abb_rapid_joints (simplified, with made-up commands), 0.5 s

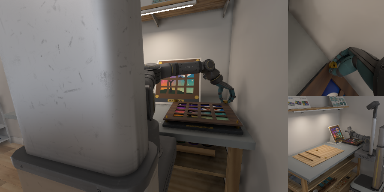R joints -15 75 -86 72 57 58 30, 538 -311 52, 1 1 -100, 14 -99 -1, 18, tips 12 25 104, 17 56 105, 4 55 105. Torso joints 437. Base. Camera -322 -174 273, 91 36 -22, 35 -93 -6
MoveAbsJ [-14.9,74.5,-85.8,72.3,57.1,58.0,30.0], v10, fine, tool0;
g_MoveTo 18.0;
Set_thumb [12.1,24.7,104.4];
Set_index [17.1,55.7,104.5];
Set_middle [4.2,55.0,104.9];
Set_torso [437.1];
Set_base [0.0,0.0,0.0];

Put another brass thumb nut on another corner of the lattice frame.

MoveAbsJ [-15.0,74.6,-85.8,72.4,57.1,57.9,30.0], v10, fine, tool0;
g_MoveTo 24.3;
Set_thumb [11.6,21.0,104.7];
Set_index [17.4,58.4,104.8];
Set_middle [4.1,58.7,104.9];
